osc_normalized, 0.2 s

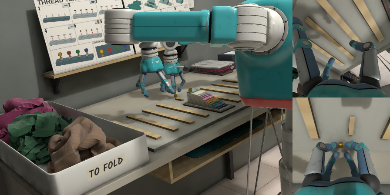R 569 -119 46, 0 -1 -100, 84 55 0, 26, tips 0 -20 124, 20 0 123, 0 19 123, -20 0 123. L 462 148 125, 0 -1 -100, -21 -98 1, 57, tips 0 35 124, 97 0 108, 0 -36 123, -95 0 110. Base. Camera -318 1101 456, 63 -73 -27, -77 -62 -13

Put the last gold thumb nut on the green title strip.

[-0.001, -0.005, -0.045, 0.000, 0.000, 0.000, 0.55, 0.000, -0.006, -0.006, 0.006, 0.000, 0.000, 0.000, 0.008, 0.002, 0.000, 0.000, 0.000, 0.000, 0.000, 0.000, 0.000, 0.000, 0.000, 0.08, 0.000, 0.000, 0.000, 0.000, 0.000, 0.000, 0.000, 0.000, 0.000, 0.000, 0.000, 0.000, 0.000, 0.000, 0.000]
